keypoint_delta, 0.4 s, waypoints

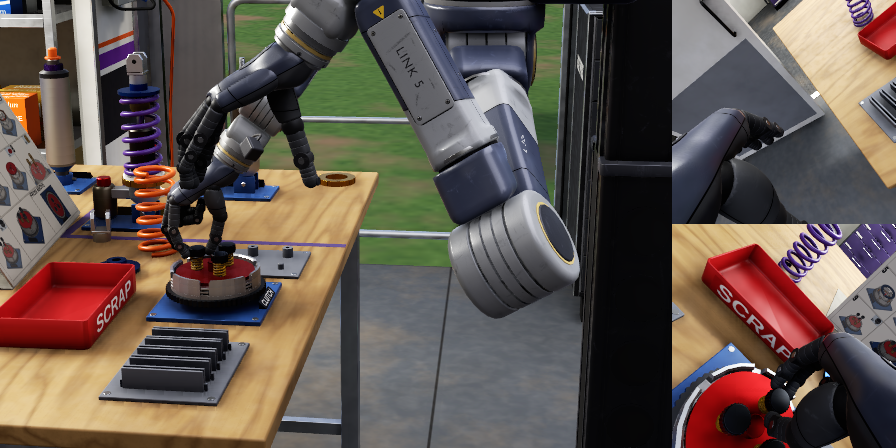R -212 515 1595, 0 100 1, -100 0 -9, 20, tips 15 29 124, 24 64 126, 6 64 125, -10 40 66, -21 39 59. L -86 275 1088, 0 100 0, 99 0 -15, 96, tips 15 12 123, 21 -106 124, 4 -106 125, -13 -107 122, -28 -104 102. Base. Camera 603, 0 29 96, 100 1 0

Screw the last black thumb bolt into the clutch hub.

R498500499477500480523500518t501515496i499494498m499495498r500500495l501501496 L500500500
